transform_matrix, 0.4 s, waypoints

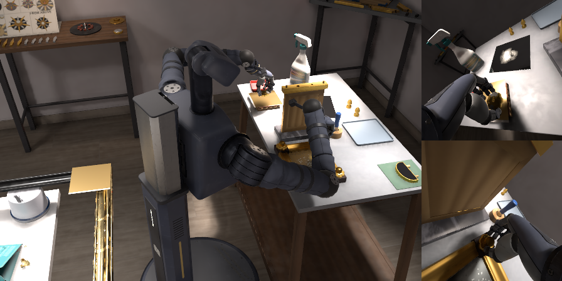R 602 -18 805, 0 -1 -100, 98 20 -1, 24, tips 14 27 124, 21 67 125, 4 65 125, -12 61 121, -27 64 110. L 607 337 850, 0 0 -100, -100 1 0, 39, tips 15 -20 124, 21 -74 125, 4 -75 126, -12 -69 122, -28 -71 109. Base. Camera -561 -975 1887, 44 67 -60, 83 -56 -2
right matrix: -0.196 0.981 -0.004 0.602 0.981 0.196 -0.006 -0.018 -0.005 -0.005 -1.000 0.805; gripper: 0.024; thumb: 0.014 0.027 0.124; index: 0.021 0.067 0.125; middle: 0.004 0.065 0.125; ring: -0.012 0.061 0.121; little: -0.027 0.064 0.110
left matrix: -0.006 -1.000 0.000 0.607 -1.000 0.006 -0.001 0.337 0.001 0.000 -1.000 0.850; gripper: 0.039; thumb: 0.015 -0.020 0.124; index: 0.021 -0.074 0.125; middle: 0.004 -0.075 0.126; ring: -0.012 -0.069 0.122; little: -0.028 -0.071 0.109
base: 0.000 0.000 0.000

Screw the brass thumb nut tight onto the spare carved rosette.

right matrix: -0.863 0.504 -0.001 0.602 0.504 0.863 -0.003 -0.020 0.000 -0.003 -1.000 0.805; gripper: 0.025; thumb: 0.015 0.026 0.125; middle: 0.004 0.066 0.125; ring: -0.012 0.067 0.121; little: -0.027 0.070 0.110
left matrix: -0.006 -1.000 0.000 0.607 -1.000 0.006 0.000 0.337 0.000 0.000 -1.000 0.850; gripper: 0.025; thumb: 0.018 -0.035 0.121; index: 0.021 -0.065 0.124; middle: 0.004 -0.070 0.124
